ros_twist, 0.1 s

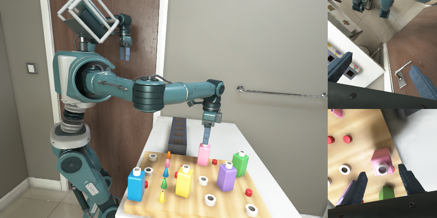R 443 -457 154, -1 -1 -100, 71 71 -1, 60. L 266 147 427, 0 0 -100, 0 100 0, 110. Base. Camera -46 -980 479, 45 84 -29, 89 -45 7

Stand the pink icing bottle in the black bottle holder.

right_twist: {linear: {x: 0.000, y: 0.004, z: -0.032}, angular: {x: 0.00, y: 0.00, z: 0.00}}
right_gripper: {position: 0.060}
left_twist: {linear: {x: 0.000, y: 0.000, z: 0.000}, angular: {x: 0.00, y: 0.00, z: 0.00}}
left_gripper: {position: 0.110}
cmd_vel: {linear: {x: 0.000, y: 0.000}, angular: {z: 0.00}}
